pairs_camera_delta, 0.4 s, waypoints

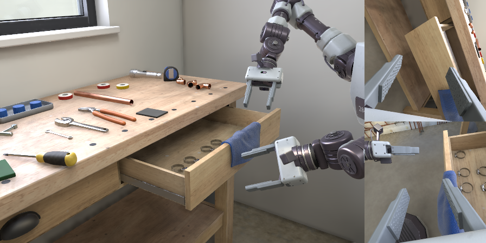R 229 -49 1047, -31 83 -47, -91 -12 40, 59. L 169 130 883, -84 29 46, -3 -87 50, 79. Camera 523, -3 -94 -34

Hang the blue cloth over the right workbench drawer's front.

R: position x=-5 y=-37 z=-11 rotation rx=+0.1 ry=+0.0 rz=-0.1 grip=+3 | L: position x=+0 y=+0 z=+0 rotation rx=-0.1 ry=+0.0 rz=-0.1
